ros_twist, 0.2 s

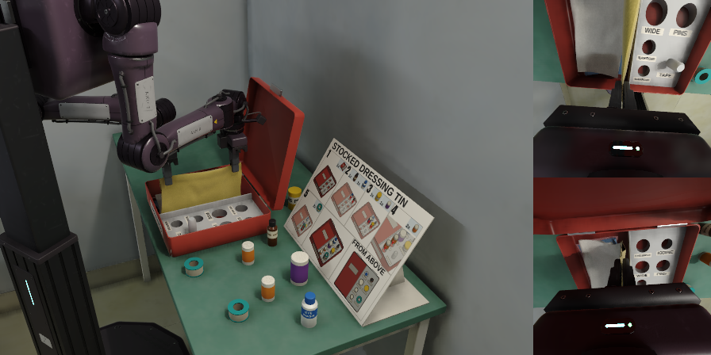R 418 -211 142, 0 0 -100, -56 -83 1, 3. L 252 -95 144, 0 0 -100, -56 -83 0, 3. Base. Camera -621 -988 868, 73 46 -51, 54 -84 0

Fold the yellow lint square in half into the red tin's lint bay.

right_twist: {linear: {x: 0.007, y: 0.009, z: -0.024}, angular: {x: 0.00, y: 0.00, z: 0.00}}
right_gripper: {position: 0.004}
left_twist: {linear: {x: 0.004, y: 0.007, z: -0.026}, angular: {x: 0.00, y: 0.00, z: 0.00}}
left_gripper: {position: 0.005}
cmd_vel: {linear: {x: 0.000, y: 0.000}, angular: {z: 0.00}}
